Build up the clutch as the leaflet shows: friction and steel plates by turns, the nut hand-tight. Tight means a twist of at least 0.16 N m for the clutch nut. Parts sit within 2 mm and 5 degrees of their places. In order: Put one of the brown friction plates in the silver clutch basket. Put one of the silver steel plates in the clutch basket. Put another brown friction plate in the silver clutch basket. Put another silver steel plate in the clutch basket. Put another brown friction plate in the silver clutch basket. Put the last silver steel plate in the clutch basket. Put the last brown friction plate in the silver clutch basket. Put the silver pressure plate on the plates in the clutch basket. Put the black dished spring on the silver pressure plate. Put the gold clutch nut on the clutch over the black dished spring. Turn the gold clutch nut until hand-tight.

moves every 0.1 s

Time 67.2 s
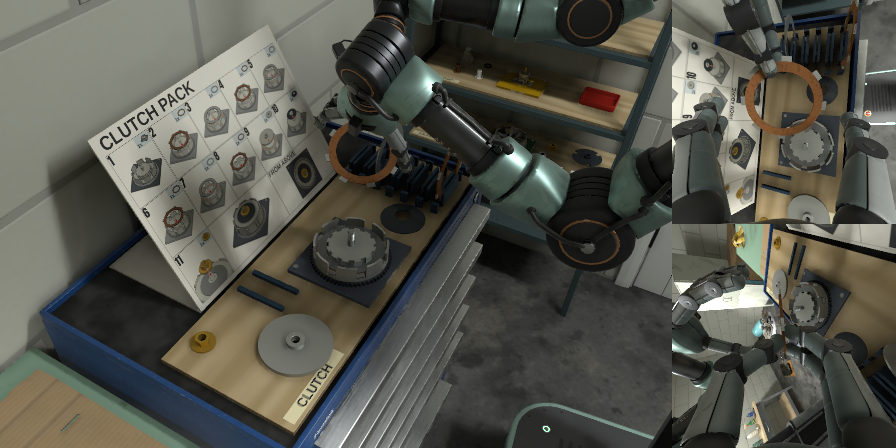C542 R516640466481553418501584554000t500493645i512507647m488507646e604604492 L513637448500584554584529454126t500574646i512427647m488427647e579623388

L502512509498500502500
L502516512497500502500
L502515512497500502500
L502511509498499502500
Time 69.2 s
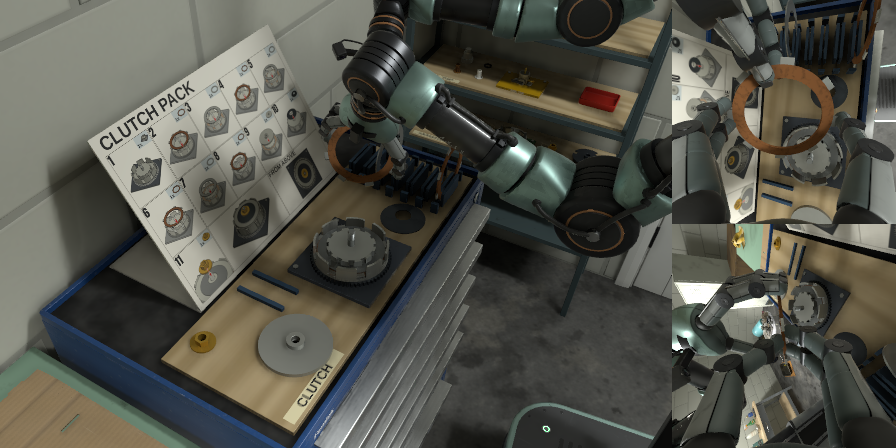C542 R516640466481553418501584554000t500493645i512506646m488507646e604604492 L513645453497586550583530453112t500566646i512435647m488439647e583624394

Rt500514493i500488494m500488494
Rt500505498i500496498m500496498
Rt500499500i500501500m500501500
Rt500498500i500502500m500502500
Rt500497500i500503500m500503500
Rt500496500i500504500m500504500
Rt500495500i500505500m500504500
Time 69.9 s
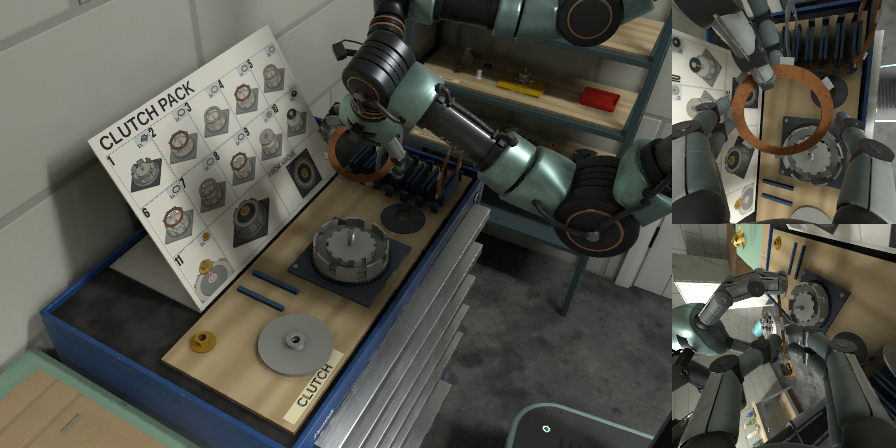C542 R516640466481553417501584554006t500488645i512511647m488512646e604605492 L513645453497586550583530454112t500566646i512435647m488438647e583624394

hold
Rt500498500
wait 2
R502498501
R503497504
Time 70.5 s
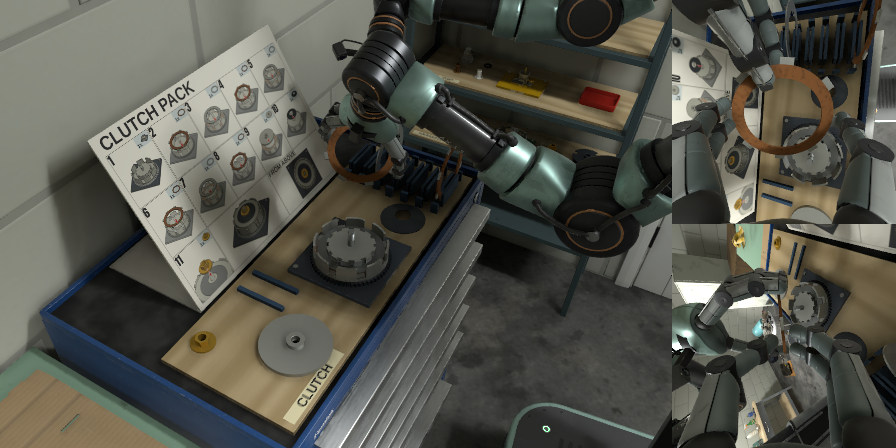C542 R516640466481553417501584554011t500485645i512514647m488514646e604605492 L513645453497586550583530454112t500566646i512435647m488438647e583624394

R505492513
R509489523500499501500 L502499500499500500500
R512493527503497505500 L502500499
R515500528505494509500 L501501497497500500500
